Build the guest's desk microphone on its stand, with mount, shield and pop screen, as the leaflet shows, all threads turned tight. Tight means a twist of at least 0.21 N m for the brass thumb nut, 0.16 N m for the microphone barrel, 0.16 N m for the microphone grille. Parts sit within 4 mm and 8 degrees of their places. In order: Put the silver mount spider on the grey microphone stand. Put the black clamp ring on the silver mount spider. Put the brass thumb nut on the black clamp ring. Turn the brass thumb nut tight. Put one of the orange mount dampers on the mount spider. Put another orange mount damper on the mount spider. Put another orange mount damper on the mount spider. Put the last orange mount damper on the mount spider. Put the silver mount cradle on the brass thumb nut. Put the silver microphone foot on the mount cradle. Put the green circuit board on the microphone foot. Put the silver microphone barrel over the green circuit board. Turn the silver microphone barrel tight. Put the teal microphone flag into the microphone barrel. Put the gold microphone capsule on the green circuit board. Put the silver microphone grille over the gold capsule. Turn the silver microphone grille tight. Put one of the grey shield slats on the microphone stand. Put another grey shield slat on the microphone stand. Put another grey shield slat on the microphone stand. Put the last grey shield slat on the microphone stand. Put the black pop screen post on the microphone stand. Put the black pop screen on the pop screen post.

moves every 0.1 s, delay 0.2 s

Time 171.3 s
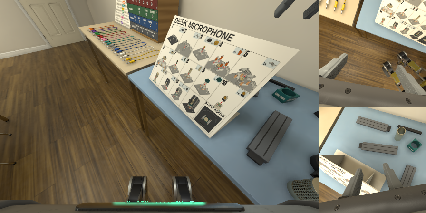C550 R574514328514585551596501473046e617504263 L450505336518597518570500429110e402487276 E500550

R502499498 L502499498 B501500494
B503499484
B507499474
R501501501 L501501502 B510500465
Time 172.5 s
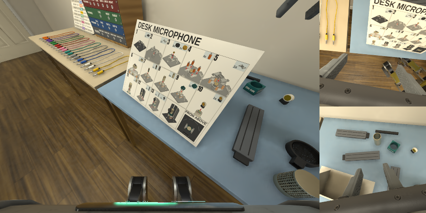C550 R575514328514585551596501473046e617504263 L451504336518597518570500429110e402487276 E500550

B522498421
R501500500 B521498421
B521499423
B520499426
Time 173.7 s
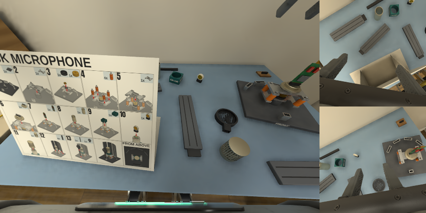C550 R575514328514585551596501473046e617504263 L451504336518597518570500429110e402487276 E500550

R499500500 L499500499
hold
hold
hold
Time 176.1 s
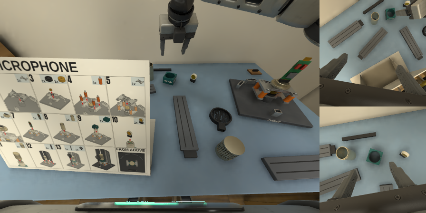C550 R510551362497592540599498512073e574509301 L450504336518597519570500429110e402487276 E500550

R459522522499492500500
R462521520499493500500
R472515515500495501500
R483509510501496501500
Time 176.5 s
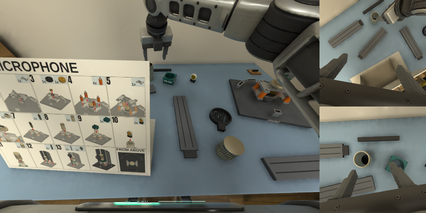C550 R491562371492593536597499524073e554516305 L450505336518597518570500429110e402487276 E500550

R493504506
hold
R500499500500500500500
hold
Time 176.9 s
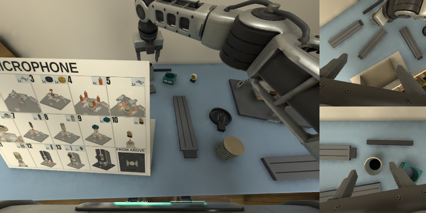C550 R485565375489593536596500528073e542520305 L450505336518597518570500429110e402487276 E500550

R500500500
R500504502
R500510503
R499517503
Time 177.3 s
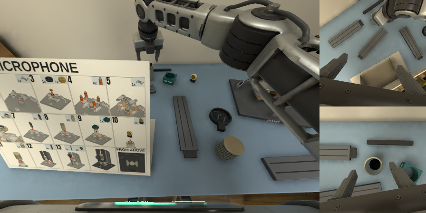C550 R485565375489593536596500528073e542520305 L450505336518597518570500429110e402487276 E500550

R499521504500501500500
R499520504
R499516503
R500510502
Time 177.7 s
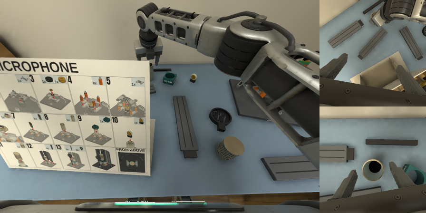C550 R484573376490593536596500528073e540524305 L450505336518597518570500429110e402487276 E500550

R500506501
R500503501
hold
hold
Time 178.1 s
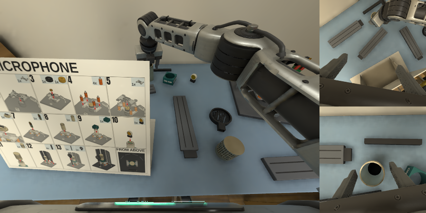C550 R484577377490593536596500527073e539527305 L450505336518597518570500429110e402487276 E500550

R500500500500500500471
hold
hold
hold
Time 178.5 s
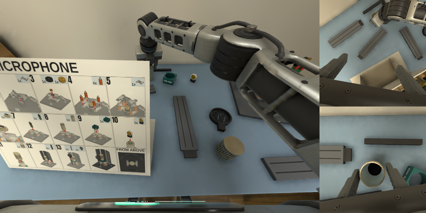C550 R484577377490593536596500527048e539527305 L450505336518597518570500429110e402487276 E500550

hold
R500500500500500500495
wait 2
R500496500
R501490500
R504482499
R510478497500502500500e513484501
R523476493499504500500
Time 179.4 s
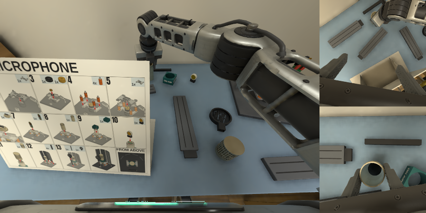C550 R484575377490593536596500527049e539526305 L450505336518597518570500429110e402487276 E500550

R535476488498506500500
R543477485498507501500
R548478484499508500500
R550478484498509500500e547485492
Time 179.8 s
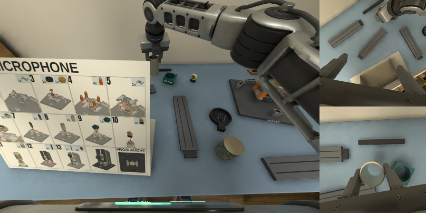C550 R494566374492593536598500522049e551519305 L450505336518597518570500429110e402487276 E500550

R550478483498509500500e545485488
R550479483498509500500e542486486
R550479483499509500500
R551478483499509499500
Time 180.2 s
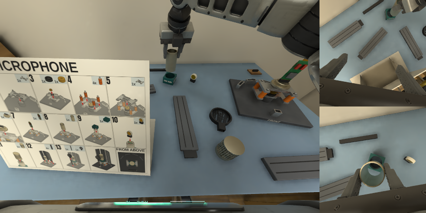C550 R515556367496594535600501510049e572513302 L450504336518597518570500429110e402487276 E500550

R551478483499510499500
R550478484499510500500
R550478484499511500500
R550477484499511500500e527492477
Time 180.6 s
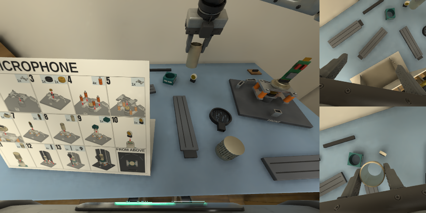C550 R536547360501594534600501496049e589509294 L450505336518597518570500429110e402487276 E500550

R550477483499511499500
R550477483499512499500
R550477484500512500500
R550478484500511500500
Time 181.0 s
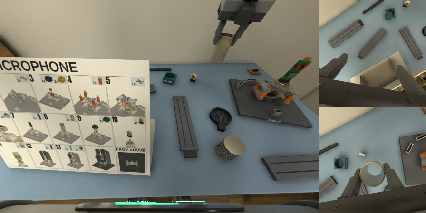C550 R558537353506594533598500480049e602506284 L450504336518597518570500429110e402487276 E500550

R550478483500511499500
R550480483500513499500e516497477
R551483483501514499500
R552488483501515499500
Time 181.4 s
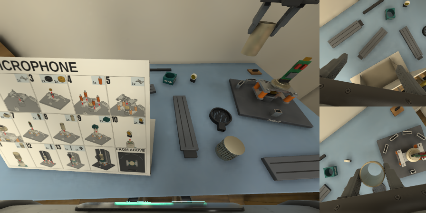C550 R580527345512594531593500463049e611506275 L450504336518597518570500429110e402487276 E500550

R553492483502516498500
R550494484502516498500
R543497485502514499500
R530501490501510499500
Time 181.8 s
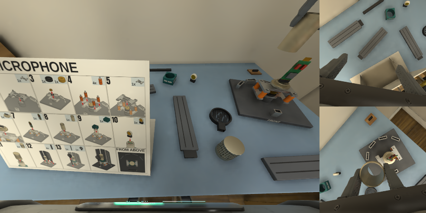C550 R603522338520594529582500443049e617507265 L450505336518597518570500429110e402487276 E500550

R518505494501506499500
R507506498
R502505499
hold
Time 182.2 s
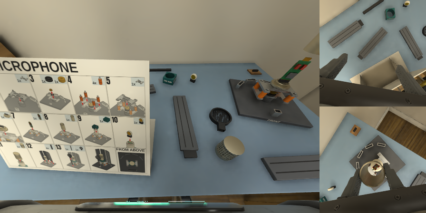C550 R617522333526593528572500431049e621510260 L450504336518597518570500429110e402487276 E500550

hold
hold
R499502500
R499506501
R499513501e503503494
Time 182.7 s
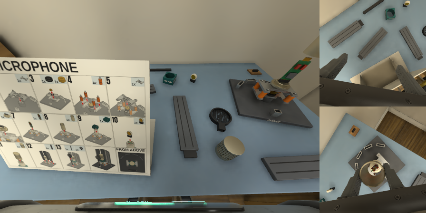C550 R618523333526592528572500431049e621511260 L450504336518597518570500429110e402487276 E500550

R499519500
R499525499
R499530500
R500530500
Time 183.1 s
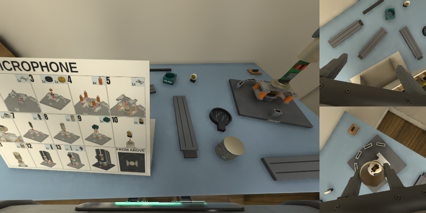C550 R617529333526592528572500431049e622513258 L450504336518597518570500429110e402487276 E500550

R500528500
R500523500
R500518500
R500511500
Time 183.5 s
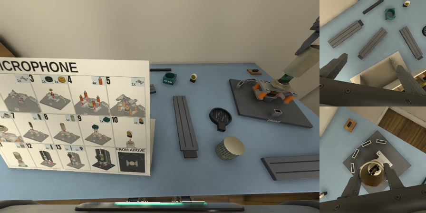C550 R617541333526592528572500431049e624518255 L450504336518597518570500429110e402487276 E500550

R500506499
hold
hold
hold
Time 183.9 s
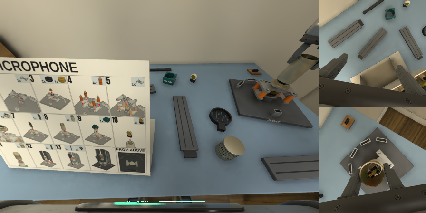C550 R617547333526593528572500431049e625520253 L450504336518597518570500429110e402487276 E500550

R500500500
R500502500
R500504500
R500504500
R500505500
R500505500
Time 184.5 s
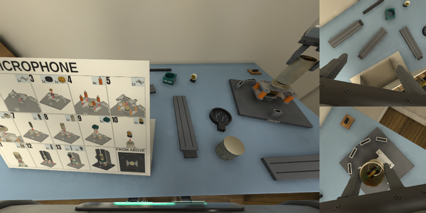C550 R617548333526593528572500431049e625520253 L450504336518597518570500429110e402487276 E500550

R500505500
R500504500
R500503500
hold
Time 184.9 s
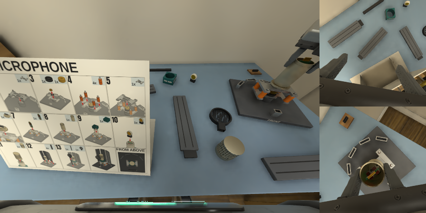C550 R617551333526593528572500431049e626521253 L450504336518597518570500429110e402487276 E500550

hold
R500500500
hold
hold
hold
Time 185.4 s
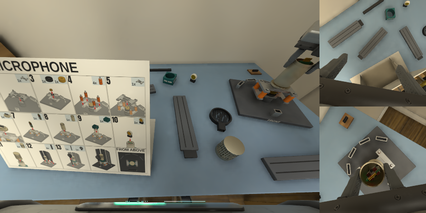C550 R617551333526592528572500431049e626521253 L450505336518597518570500429110e402487276 E500550

R500500500500500500510
hold
hold
hold
R500501500499495501500
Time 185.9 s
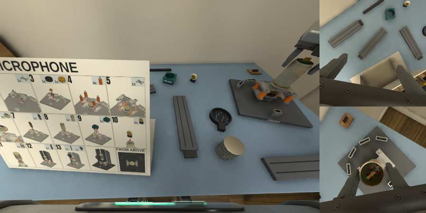C550 R617551333526592528572500431059e626521253 L450504336518597518570500429110e402487276 E500550

R499502500496484503500
R499503500493471504500
R499502500492457504500
R498501500492449503500
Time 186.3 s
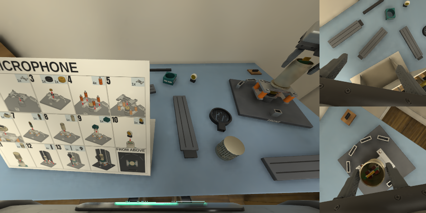C550 R617551333521594528579500439059e626521252 L450504336518597518570500429110e402487276 E500550

R498501499492446501500
R498501499491445499500e495493513
R499501499491445497500
R500500499493445495500
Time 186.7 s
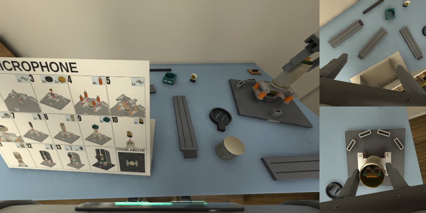C550 R616552333499597523600500506059e626522253 L450504336518597519570500429110e402487276 E500550

R500501499494445494500
R501500499495446493500
R501500500496446492500e494493512
R501500500498446493500
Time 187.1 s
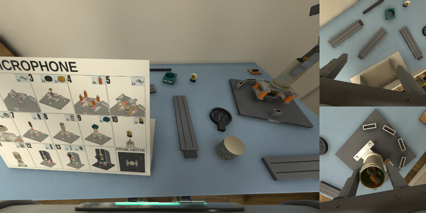C550 R616552332493600506563500578059e623519260 L450504336518597518570500429110e402487276 E500550

R500500500500445496500
R500501500500445498500
R501500500500446499500
R500500500500449500500
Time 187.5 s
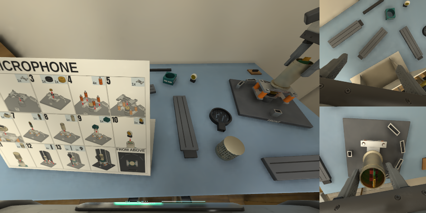C550 R616552332500600500486500599059e621518263 L450504336518597518570500429110e402487276 E500550

R500500500500459500500e500497500
R500500500500472500486
R500499500500486500500
hold
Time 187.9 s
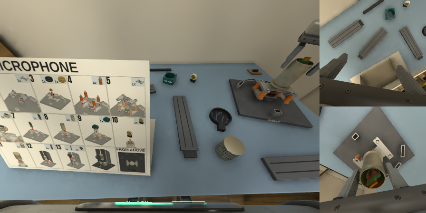C550 R617552332501600500423501564059e621518263 L450504336518597518570500429110e402487276 E500550

hold
R500500500500505500500
R500500500500517500500
R500500500500532500500
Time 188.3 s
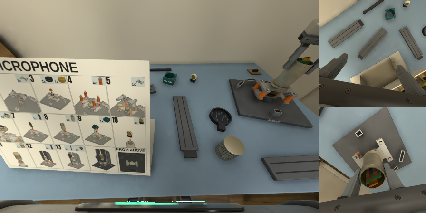C550 R617552332501600500416500554048e621518263 L450505336518597518570500429110e402487276 E500550

R500500500500546500500
R500500500500554500500
R500501500500558500500e500498499
R499501500500558500500
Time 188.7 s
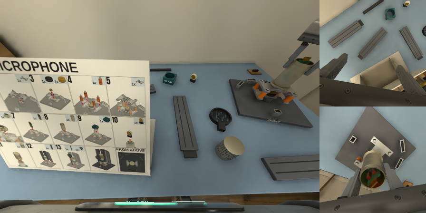C550 R617552332501600500448500585048e621518264 L450504336518597518570500429110e402487276 E500550

R499501500500558500500
R500501500500558500500
R500501500500558500500e500499498
R500501500500558500500
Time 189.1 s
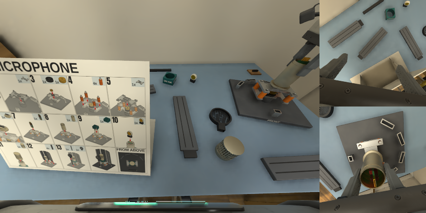C550 R617552332501600500532500595048e621518264 L450505336518597519570500429110e402487276 E500550

R500501500500558500500
R500501500500558500500
R500501500500558500500e500497499
R500501500500559500500
